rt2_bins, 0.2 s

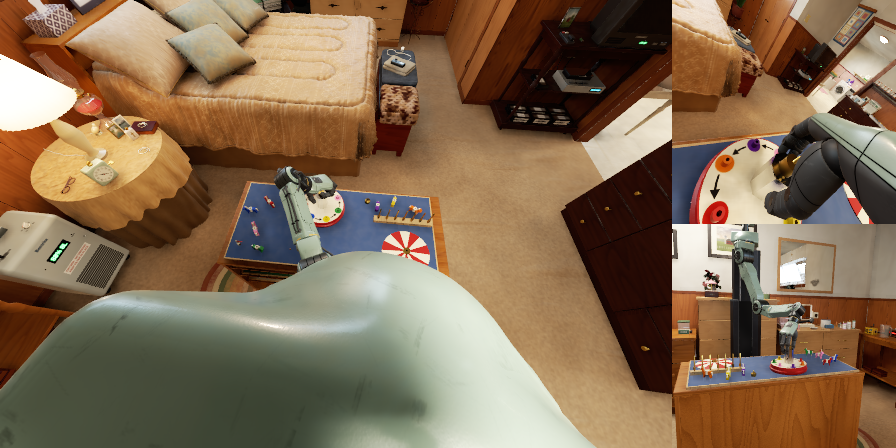R 596 296 879, 5 -3 -100, 83 -55 6, 60, tips 19 16 149, 31 96 150, 8 95 150, -13 48 79. Base. Head 21 62. Camera 69 24 1696, 45 17 -88, 37 -93 0

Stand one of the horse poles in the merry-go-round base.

0 127 128 145 128 128 128 121 128 128 128 128 128 128 128 128 128 128 128 128 128 128 128 128 128
